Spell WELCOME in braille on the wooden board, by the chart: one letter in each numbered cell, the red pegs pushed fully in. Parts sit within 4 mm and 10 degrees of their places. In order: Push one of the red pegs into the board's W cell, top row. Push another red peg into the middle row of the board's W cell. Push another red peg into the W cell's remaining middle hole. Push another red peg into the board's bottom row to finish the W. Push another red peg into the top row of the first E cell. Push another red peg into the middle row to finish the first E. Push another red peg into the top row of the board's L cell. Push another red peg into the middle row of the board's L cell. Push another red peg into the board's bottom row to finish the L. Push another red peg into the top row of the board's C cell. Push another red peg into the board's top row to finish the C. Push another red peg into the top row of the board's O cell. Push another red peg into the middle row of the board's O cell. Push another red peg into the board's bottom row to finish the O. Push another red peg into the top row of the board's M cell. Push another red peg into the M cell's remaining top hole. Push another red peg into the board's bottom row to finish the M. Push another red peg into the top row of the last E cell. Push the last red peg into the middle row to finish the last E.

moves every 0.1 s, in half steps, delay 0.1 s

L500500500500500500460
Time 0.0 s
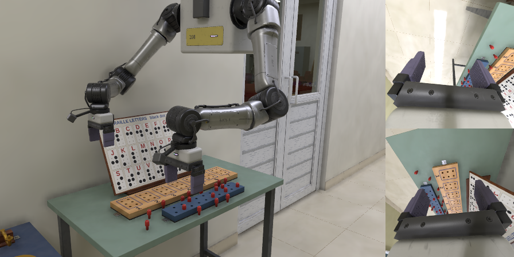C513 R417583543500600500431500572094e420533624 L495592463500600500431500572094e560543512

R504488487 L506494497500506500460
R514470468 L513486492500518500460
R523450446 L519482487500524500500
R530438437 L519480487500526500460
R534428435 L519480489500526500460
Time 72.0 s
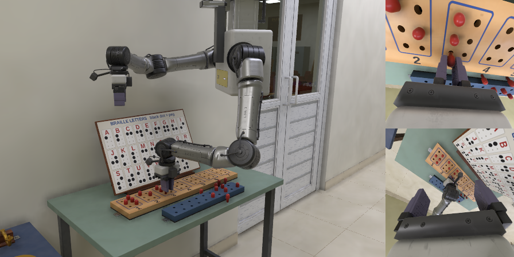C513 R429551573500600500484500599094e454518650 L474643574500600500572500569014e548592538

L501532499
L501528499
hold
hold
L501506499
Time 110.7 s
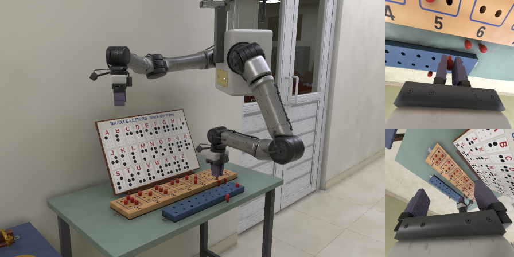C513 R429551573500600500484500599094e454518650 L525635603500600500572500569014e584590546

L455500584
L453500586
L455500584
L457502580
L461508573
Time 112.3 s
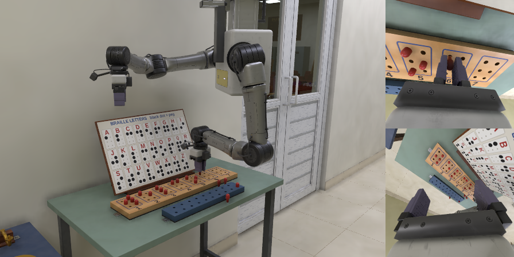C513 R429551573500600500484500599094e454518650 L510643632499600500572500569014e567600574

L501526499
L501532499
L501528499
hold
hold
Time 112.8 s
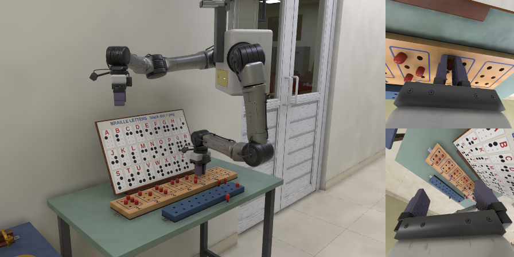C513 R429551573500600500484500599094e454518650 L510647632499600500572500569014e567600574

L501506499
L501502499499500499510
L501500499499500499506
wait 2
L500496500500500500504
L500474500
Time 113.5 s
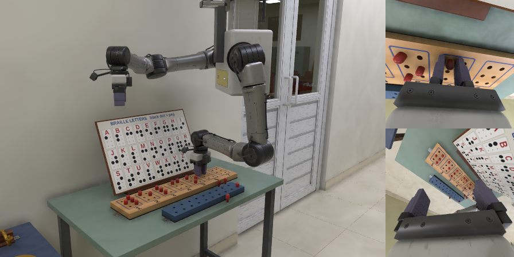C513 R429551573500600500484500599094e454518650 L510647632500600500572500569020e567600574

L504452496
L529454484
L555470469
L576486458
L580496454
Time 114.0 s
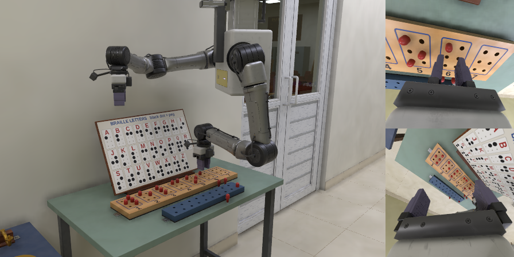C513 R429551573500600500484500599094e454518650 L518637628500600500572500569026e576598567

L580500454
L580502457
L567508464
L548512473
L526516484
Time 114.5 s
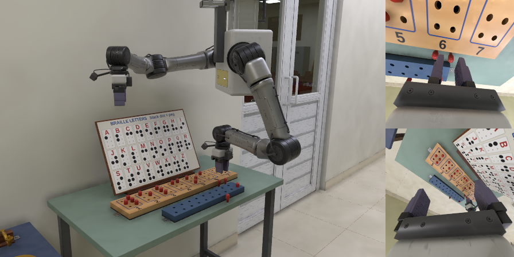C513 R429551573500600500484500599094e454518650 L537638617500600500572500569026e590590553

L513516494
L503512500
hold
L497500500
hold
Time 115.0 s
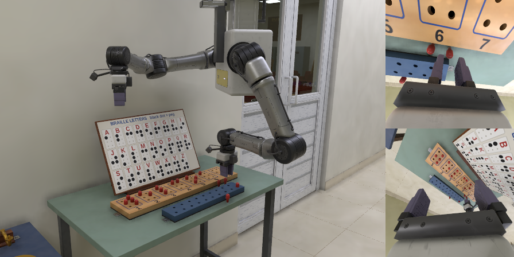C513 R429551573500600500484500599094e454518650 L540641615500600500572500569026e592589552

hold
L500500500
L500512500
L500534500
L500542500
